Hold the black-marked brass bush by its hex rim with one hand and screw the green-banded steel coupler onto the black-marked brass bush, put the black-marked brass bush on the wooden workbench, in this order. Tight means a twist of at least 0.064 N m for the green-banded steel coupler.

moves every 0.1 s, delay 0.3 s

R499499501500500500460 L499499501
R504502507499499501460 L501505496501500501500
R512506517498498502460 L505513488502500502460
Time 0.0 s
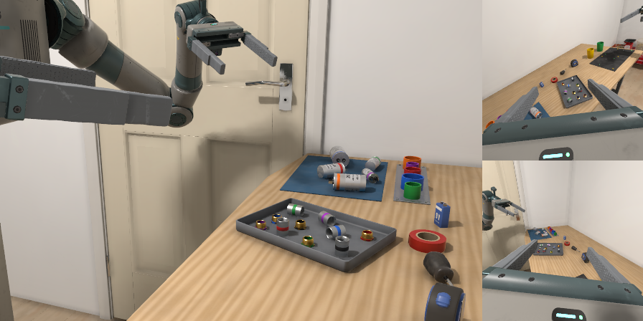C514 R475511362572519567566509426128e377556353 L508514513553540426417508445128e453553612

R522512530497497503460 L510524478503500503460
R530517541496495504466 L514532471503500504460
R535520548495494504500e529503509 L516538466504500505460
R538520551495494504500e534503511 L517542463505500506460
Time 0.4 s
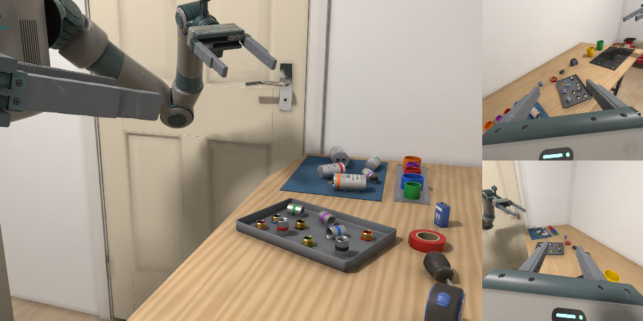C514 R477512364571521567567509426056e378556353 L509516510553542426417508445104e454553611

R539521552495494505500e537503513 L517543462505500506486
R539522553495494505500e538501514 L517544461505500507500
R539522553494494505500e540500516 L517544461505500507500
R539522553494494505500 L517544460506500506500
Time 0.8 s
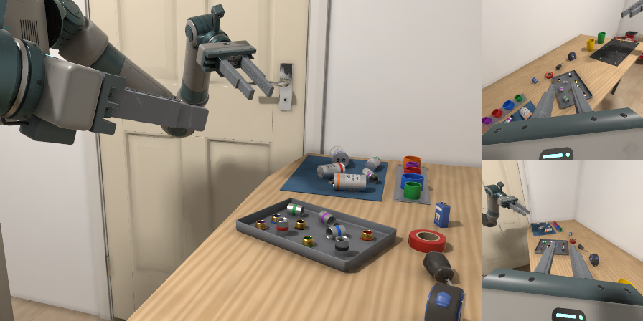C514 R490519380565528571571509431036e387557355 L515529498550549428416505446036e457558601

R539521553494495505500 L517545461505500506500
R540522553495495505500 L517545462505500505500
R539521553495495505500e545497526 L517547465504499505500
R540522553495494505500e547496529 L517549468503499503500
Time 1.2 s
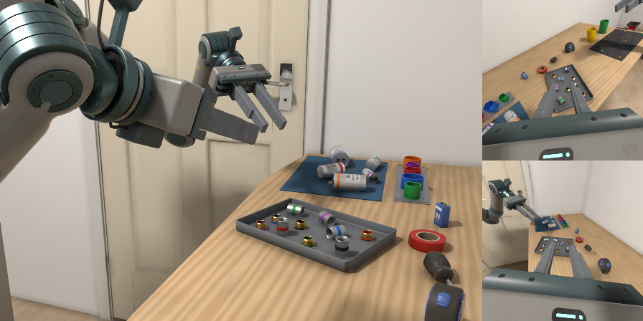C514 R504527397557537573576509436036e400557360 L521545484545557432416502446036e460562588

R539521553494494505500e547494531 L515549473502499502500
R539522553494494505500e546492531 L513546478501500501500
R539521553494494505500e545490533 L510539483
R539522553494494505500e545488535 L508532488
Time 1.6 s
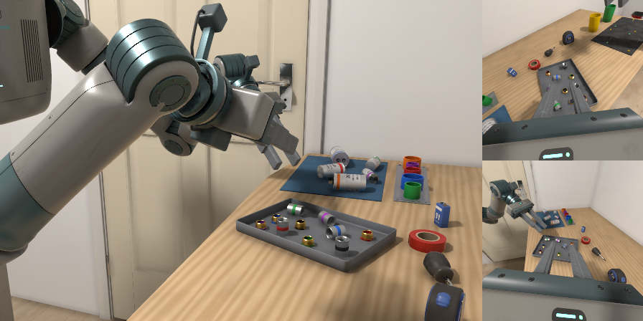C514 R518535415550544575580511441036e414556368 L527561472542563435416500446036e461566576

R539522552494494505500e544486537 L505522492
R539522552494495505500e543483539
R539521552495495505500e543480541
R539521552495495505500e542477544
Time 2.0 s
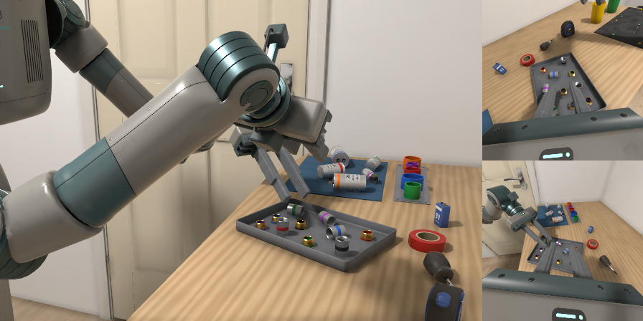C514 R532542432541552575583512446036e430553378 L531575466542564435416500446036e458570571

R538521550495495504500
R535520547495495504500
R530517540495496503500
R523513532496497503500
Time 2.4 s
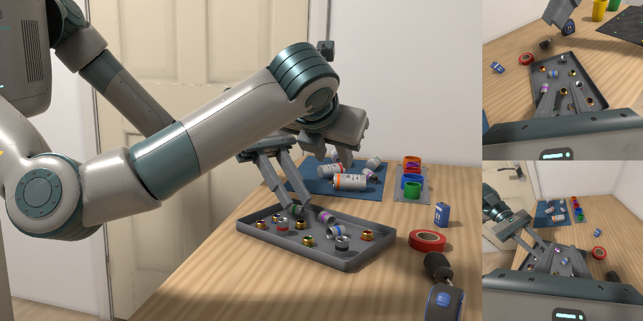C514 R545550449532559575586515452036e444546391 L531577465542563435416500446036e457571570

R515508521
hold
R502500503499500500500
hold
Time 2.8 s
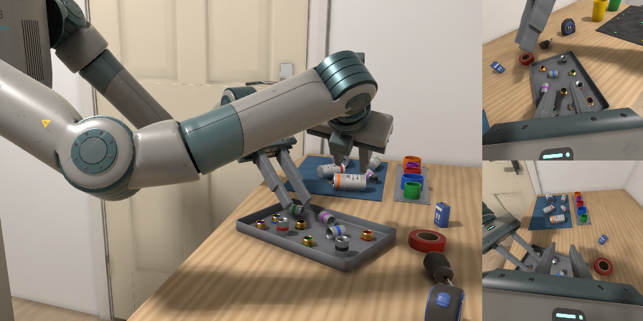C514 R556556463525563573588516456036e456537404 L531577465542563435416500446036e457571570

hold
hold
hold
hold
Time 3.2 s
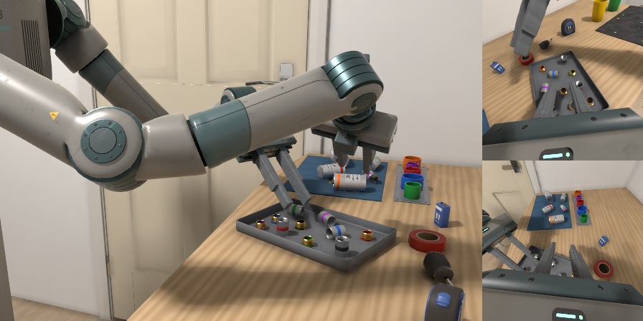C514 R557557464524564572588516456036e458535407 L531577465542563435416500446036e457571570

hold
R498498500 L499498500
L498498500
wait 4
L501504498
L502509496
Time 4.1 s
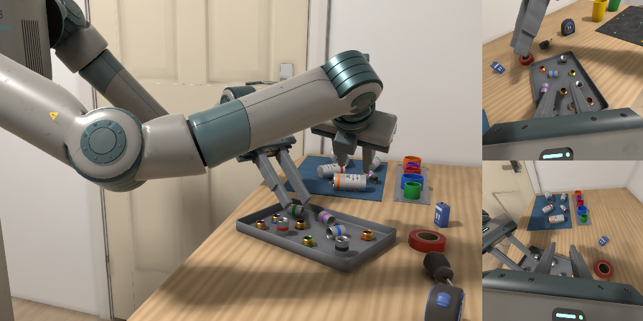C514 R557557464525564572588516456036e458535407 L531576465542563435416500446036e457571570

L503514494
L503515494
L503514494
L502512495
L502509496
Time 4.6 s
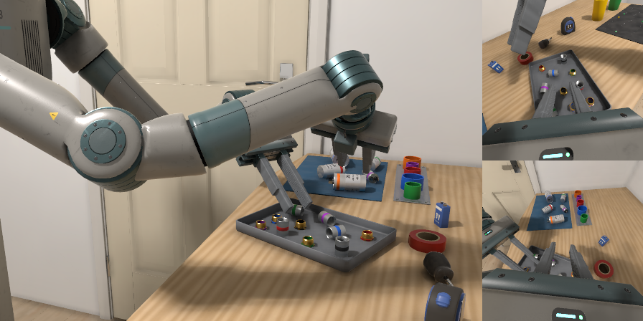C514 R557557464525564572588516456036e458535407 L532579464542564435416500446036e457572570

L501505498
L500503499
hold
hold
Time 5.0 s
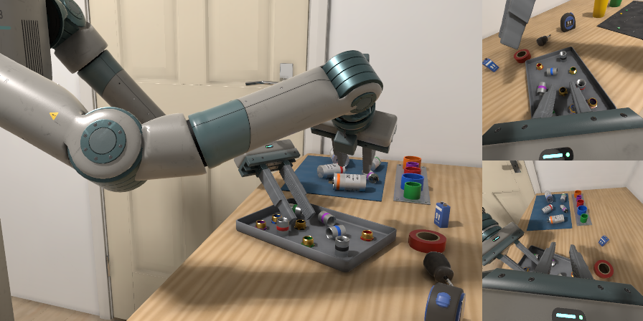C514 R557557464525564572588516456036e458535407 L533584462542563435416500446036e456573568

hold
L500499500500500500464
hold
hold
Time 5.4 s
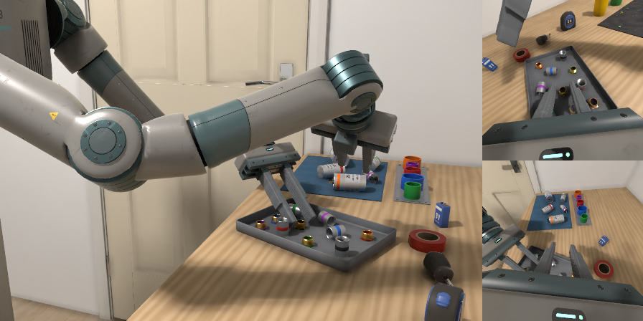C514 R557557464525564572588516456036e458535407 L533585462542563435416500446036e455573568

L499498500
hold
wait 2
R499499500499498497500 L499487506
R499499500499497496500 L499475511
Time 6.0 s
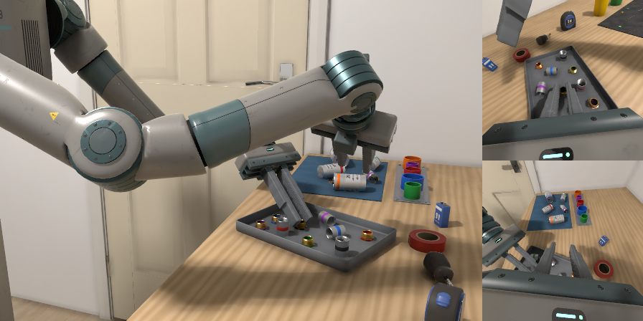C514 R557557464525564572588516456036e458535407 L533585462542564435416500446018e455573568

R499499499498496495500 L500459518499500501500
R499498500499496495500 L503452521497500502500
R499498500499497496500 L513450522492500505500
L523453520486500508500
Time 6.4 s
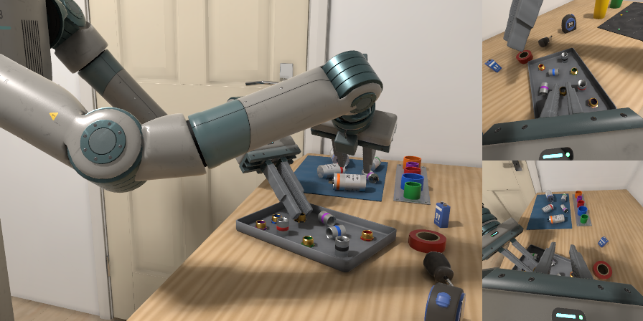C514 R557557464525564572589513457036e458535407 L533580464542563435416500446018e456572569

L530460516482500510500e513487504
L534465514480499511500
L535470512480499511500
L535471511480499510500
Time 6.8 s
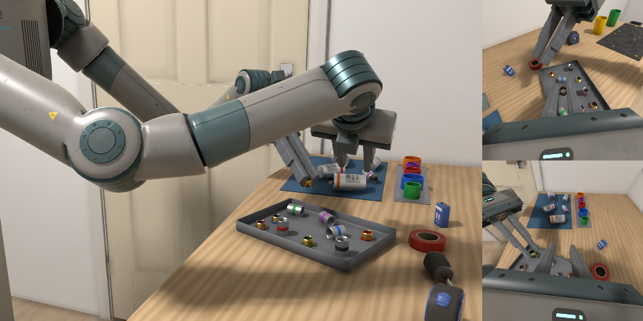C514 R557556464525564573591509460036e458535407 L538564471538559429416489446018e462566574

L535472511480499510500
L534472509480498511500
L532474503481498511500
L527479494482499510500
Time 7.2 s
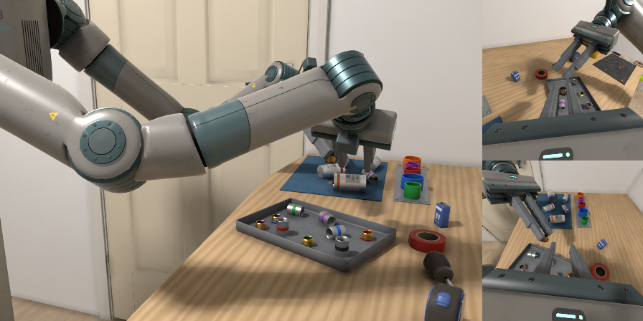C514 R557556464525564572591509460036e458535407 L550554475531546417420466451018e466562574

L516489481487499507500
L504500471492499504500
R498499499 L496505470496499502500
L493506475e497506480
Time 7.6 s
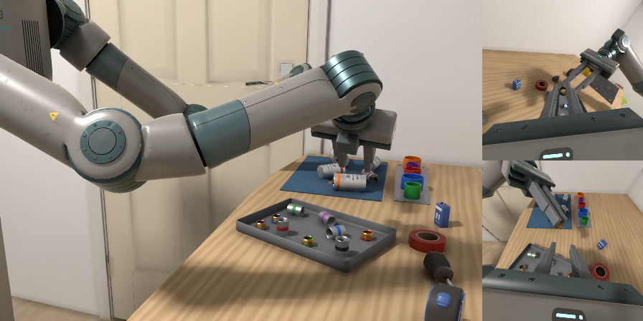C514 R557556464525564572591509460036e458535407 L561546476527530408426446461018e470559569

L495503486
L496502493
hold
hold
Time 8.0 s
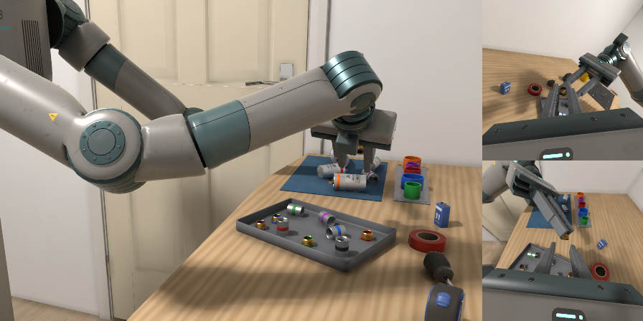C514 R557557464525564572591509460036e458535407 L561548466527526407428441463018e470560562

hold
L499498500
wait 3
L498501499500500499500
L497502498
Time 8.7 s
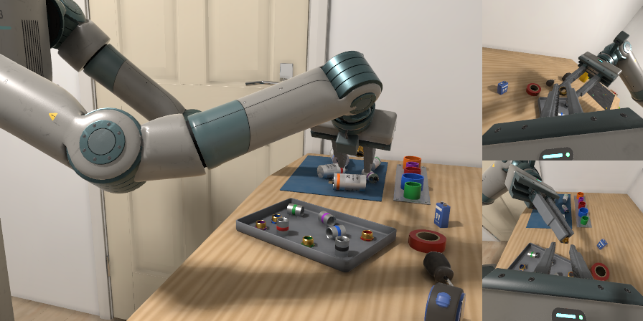C514 R557557464525564572591509460036e458535407 L561548465527526407428441463018e469561560

L496504497500501499500
L497503497500501499500
hold
L498500498
hold
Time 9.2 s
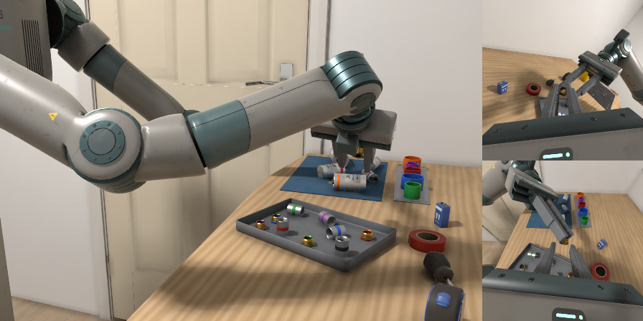C514 R557557464525564572591509460036e458535407 L560549465527526407427442463018e469561560

hold
hold
hold
hold
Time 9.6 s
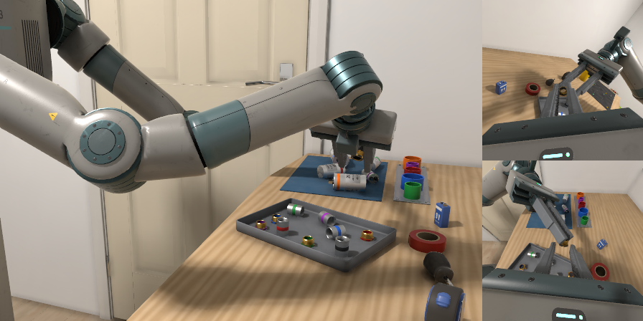C514 R557557464525564572591509460036e458535407 L560550464526526407427442464018e469561560

R499499500500500500464
hold
hold
hold
hold
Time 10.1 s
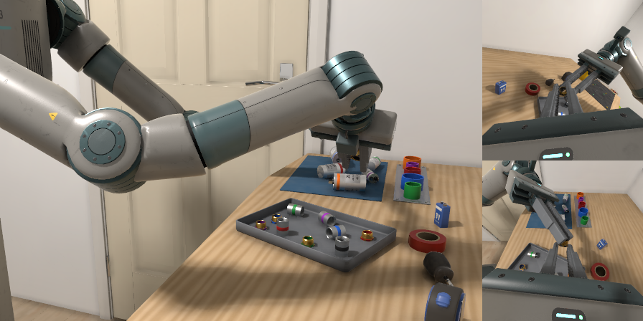C514 R557557464525564572591509460021e458535407 L560550464526526407427442464018e469561560

hold
L499498500499500499516
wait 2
L499499500500500500500
L498497505
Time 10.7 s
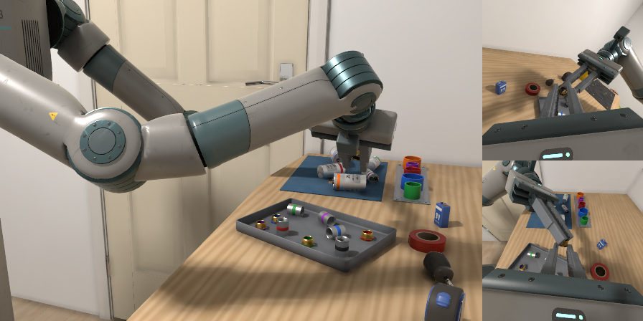C514 R557557464525564572591509460021e458535407 L560550464526525407427442464033e469561560

L497492513
L496487526501499500500
L496482537503498500500
R498498500499498498500 L495485544507496499500
R499499500498496495500 L494491544513494498500e499493534
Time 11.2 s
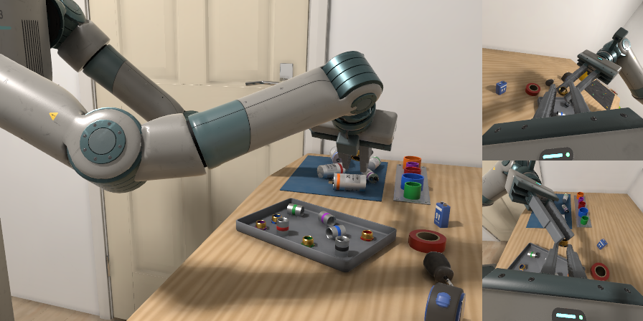C514 R557557464525564573591509460021e458535407 L560549465526525407427442464034e468562561

R499499500497492491500 L487501536517491497500
R500499499496490488500 L478509525520489497500
R500498499495487486500 L466517513521489497500
R500498499495486484500 L457522504521489497500
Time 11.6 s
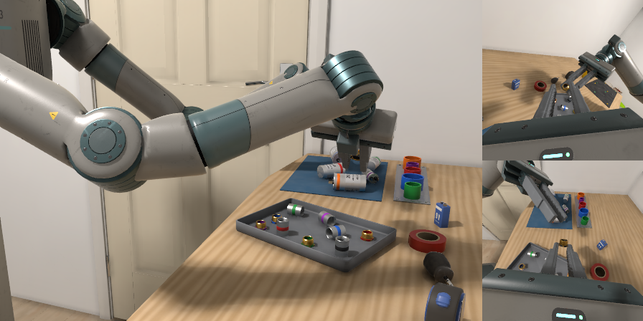C514 R557556464525564572592507462021e458535407 L559544479530531410428446457034e468560572

R500498499495485484500 L450525499521489497500e484515504
R501499499495486483500 L447527496520489498500
R501498499495486483500 L449528496520489498500
R501498500494486483500 L454532495520489498500
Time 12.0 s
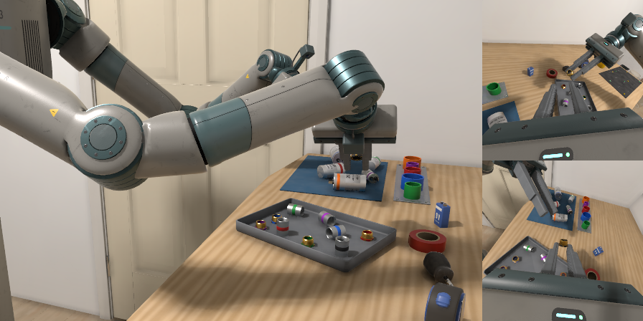C514 R558556464525565572596491475021e458534406 L549549486543550425433462437034e464562581

R501498500494485483500 L466538494520489497500
R501498500494485483500 L482544492518490498500
R500498500495485483500e503497505 L496544491515492498500
R500498500495486484500 L504538492511494499500
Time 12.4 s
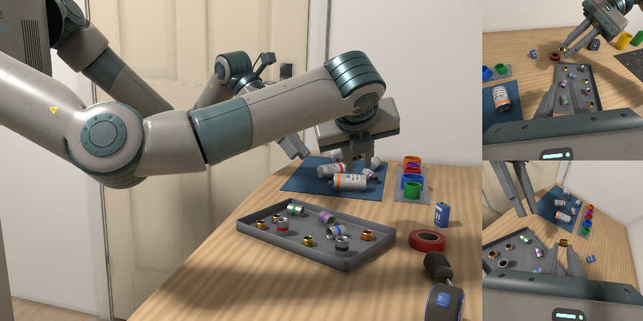C514 R558556464525564572595471493021e459533406 L532559485554563444442481421034e459567579

R500498501495486485500 L506526494
R500498500495487485500 L504514497
R500498500496489487500 L501505499501500500500
R499498500497491489500 L499500500
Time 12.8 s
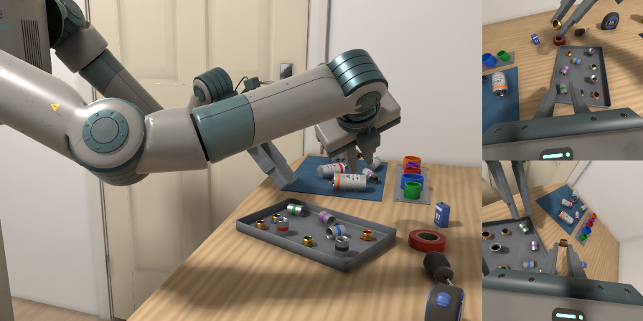C514 R559556464525564573587453512021e459532406 L529574482561570463450497413034e456571572

R499498500498494493500
hold
hold
hold
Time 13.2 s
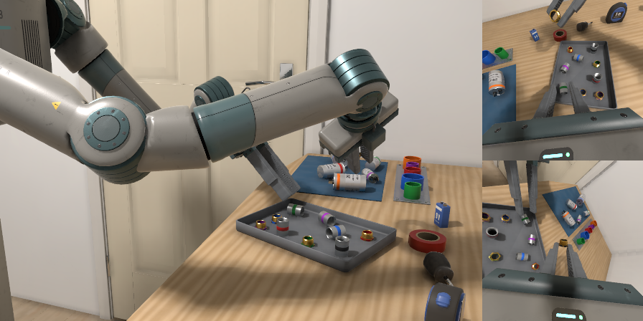C514 R559556464525564573576441526021e459531406 L530578481561571466451500413034e456572570

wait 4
L502506499
L504513497
L506518496e499501501
L506518496e501499503
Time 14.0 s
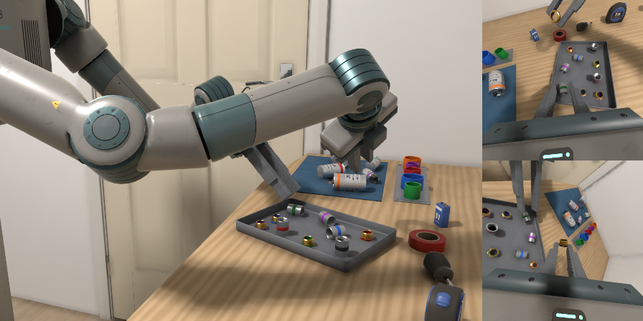C514 R559556464525564573574439529021e460531406 L530577481561571465451500413034e456572570

L505514497e503497504
L503510498e502497503
L501505499e502498502
hold
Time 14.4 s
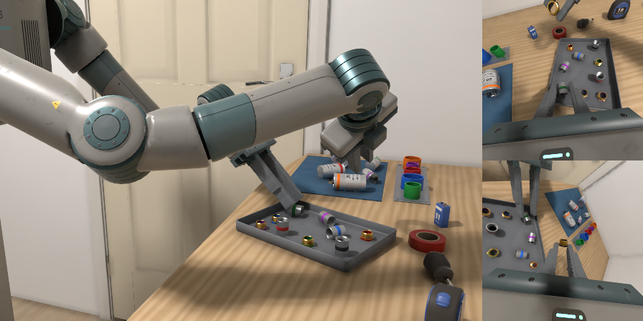C514 R559556464525564573574439529021e460531406 L532583480561571466451500413034e455572571

hold
hold
L499499500500500500466
hold
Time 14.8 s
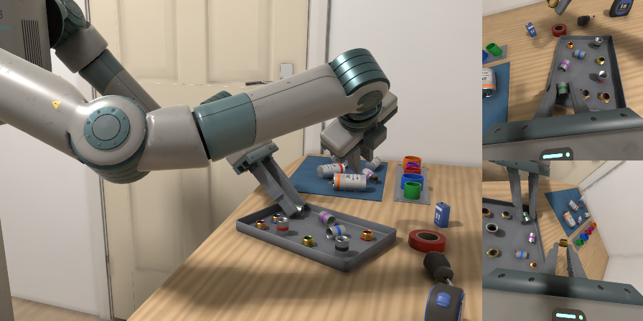C514 R559556464525564573574439529021e460531406 L533586480561571466451500413034e456572572

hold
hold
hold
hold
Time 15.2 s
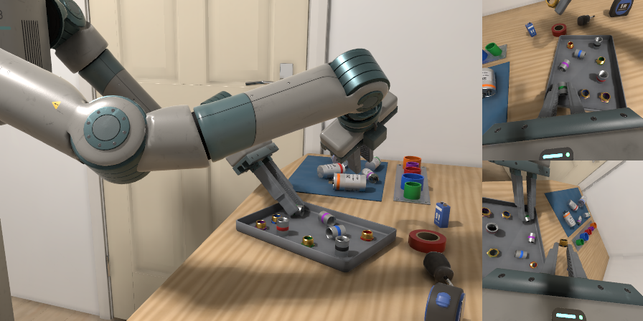C514 R559556464525564573574439529021e460531406 L533586480561571466451500413022e456572572

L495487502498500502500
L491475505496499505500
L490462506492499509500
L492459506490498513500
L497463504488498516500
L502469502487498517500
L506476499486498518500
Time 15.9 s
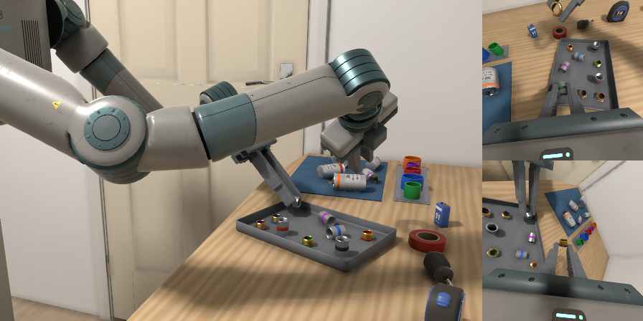C514 R559556464525564573574439529021e460531406 L531579481558573463452494413022e458570572

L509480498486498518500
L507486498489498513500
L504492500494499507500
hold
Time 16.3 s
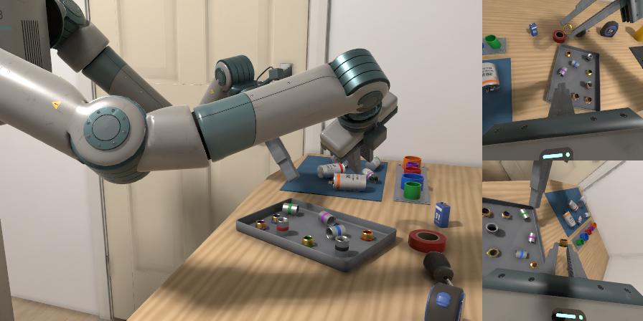C514 R559556464525564573574439529021e460531406 L531568482544576453457472414000e463566571

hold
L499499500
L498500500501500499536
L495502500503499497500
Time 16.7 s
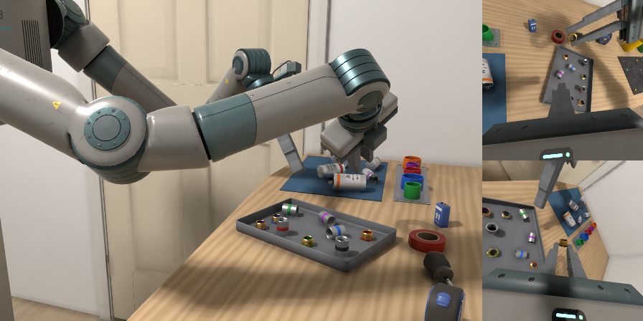C514 R560556464525564573574439529021e460531406 L533565481536577447463459417000e465564570

L491506501506499494500
L487509501510498491500
L485512501512498489500
L485514501514497487500
